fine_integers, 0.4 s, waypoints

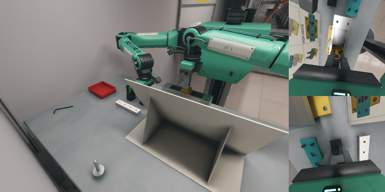R 489 -267 42, 0 0 -100, 100 0 0, 36. L 435 -66 162, 0 0 -100, -100 0 0, 22. Base. Camera 992 120 474, -66 -51 -55, -60 80 -2
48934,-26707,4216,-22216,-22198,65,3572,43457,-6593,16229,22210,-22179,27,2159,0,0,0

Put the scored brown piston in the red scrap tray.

48697,-25586,10227,-22216,-22207,57,3572,43356,-6192,21002,22211,-22177,30,34,-10,2,1
